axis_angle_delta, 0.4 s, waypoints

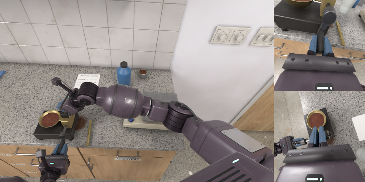R 671 340 173, 27 72 -64, 93 -36 0, 5. L 548 372 38, 95 -20 -26, -21 -98 0, 18. Camera 214 147 733, 64 -18 -74, -22 -97 5

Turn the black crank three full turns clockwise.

right position: 0.2 0.1 -1.5; rotation: -0.82 0.54 -0.16 1.3; gripper: 0.8
left position: 0.8 3.4 5.5; rotation: -0.55 0.22 0.81 0.6; gripper: 1.5
